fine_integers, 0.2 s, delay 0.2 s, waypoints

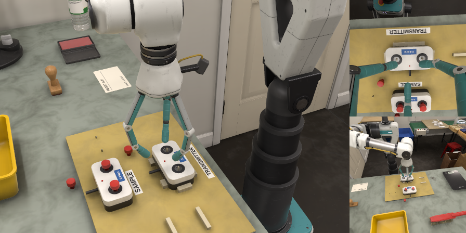R 398 173 75, 0 0 -100, 44 90 0, 50, tips 0 -30 200, 28 17 200, -28 16 200. Camera 541 722 587, -23 -76 -61, -95 30 -1
39782,17255,7497,7170,30585,36,5035,0,-3021,19961,2819,1656,19972,-2756,1591,19959

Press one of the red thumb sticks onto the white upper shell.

44294,11618,7497,14185,27993,27,3199,0,-2220,19959,1972,1150,19968,-2002,1091,19951
